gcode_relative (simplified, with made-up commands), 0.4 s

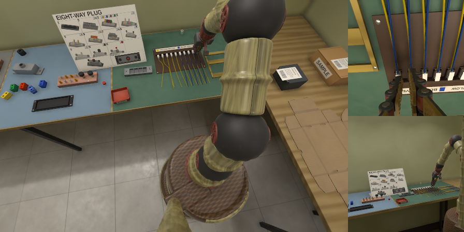R 630 -323 60, 44 -15 -88, 32 95 1, 10. Base. Camera 30 160 736, 37 -20 -91, -47 -88 0

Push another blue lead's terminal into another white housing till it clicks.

G91 G1 X-39.5 Y-87.6 Z-5.4 A0.0 B0.1 C0.7 S10.0
